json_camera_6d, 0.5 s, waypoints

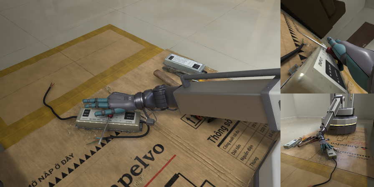R -128 87 841, -58 55 60, -81 -41 -41, 26, tips 55 104 74, 27 140 92, 4 150 97, -9 27 68, -34 61 107. Camera 655, 0 -73 -68
{"arm": {"position": [-0.128, 0.087, 0.841], "rotation": [-0.017, 0.726, -0.688, -0.814, -0.410, -0.412], "gripper": 0.026, "thumb": [0.055, 0.104, 0.074], "index": [0.027, 0.140, 0.092], "middle": [0.004, 0.150, 0.097], "ring": [-0.009, 0.027, 0.068], "little": [-0.034, 0.061, 0.107]}}

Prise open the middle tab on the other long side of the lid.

{"arm": {"position": [-0.126, 0.059, 0.865], "rotation": [-0.017, 0.726, -0.687, -0.813, -0.410, -0.413], "gripper": 0.025, "thumb": [0.056, 0.105, 0.072], "index": [0.027, 0.140, 0.092], "middle": [0.004, 0.150, 0.097], "ring": [-0.008, 0.024, 0.069], "little": [-0.034, 0.061, 0.107]}}
